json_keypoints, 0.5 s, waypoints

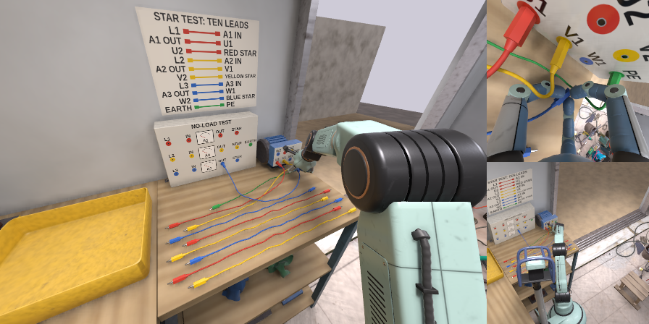R 591 -328 890, 56 -27 -79, -2 -95 31, 10, tips 0 -13 133, 11 6 132, -11 7 132. Base. Head -24 30. Camera 100 173 1307, 79 -35 -51, -41 -91 0
{"arm": {"points": [523.8, -295.8, 984.2, 590.9, -314.1, 885.3, 590.2, -342.3, 894.5], "thumb": [0.0, -13.4, 132.8], "index": [10.6, 6.0, 131.8], "middle": [-10.5, 7.5, 132.4]}, "base": [0.0, 0.0, 0.000], "head": [-0.420, 0.532]}

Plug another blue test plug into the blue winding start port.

{"arm": {"points": [516.0, -300.9, 1002.1, 582.8, -323.7, 904.6, 582.3, -342.7, 910.7], "thumb": [0.0, -9.5, 129.9], "index": [7.6, 4.0, 129.8], "middle": [-6.5, 3.4, 129.4]}, "head": [-0.419, 0.532]}
